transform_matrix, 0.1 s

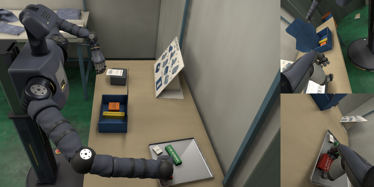R 620 -363 802, 28 0 -96, 1 100 1, 54, tips 15 11 125, 21 80 126, 4 80 126, -12 78 122, -26 82 111. L 258 351 916, 0 0 -100, -34 94 0, 34, tips 15 -23 124, 21 -72 125, 4 -71 125, -12 -72 122, -28 -74 109. Base. Camera 411 -963 1780, 9 77 -63, 100 -8 4
right matrix: -0.961 0.011 0.278 0.620 0.012 1.000 0.003 -0.363 -0.278 0.006 -0.961 0.802; gripper: 0.054; thumb: 0.015 0.011 0.125; index: 0.021 0.080 0.126; middle: 0.004 0.080 0.126; ring: -0.012 0.078 0.122; little: -0.026 0.082 0.111
left matrix: -0.939 -0.343 -0.002 0.258 -0.343 0.939 -0.003 0.351 0.003 -0.002 -1.000 0.916; gripper: 0.034; thumb: 0.015 -0.023 0.124; index: 0.021 -0.072 0.125; middle: 0.004 -0.071 0.125; ring: -0.012 -0.072 0.122; little: -0.028 -0.074 0.109
base: 0.000 0.000 0.000

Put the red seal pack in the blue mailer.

right gripper: 0.039; thumb: 0.015 0.017 0.124; index: 0.021 0.079 0.126; middle: 0.004 0.077 0.126; ring: -0.012 0.079 0.122; little: -0.027 0.090 0.109
left thumb: 0.015 -0.022 0.124; index: 0.021 -0.071 0.125; ring: -0.012 -0.072 0.121; little: -0.028 -0.073 0.109
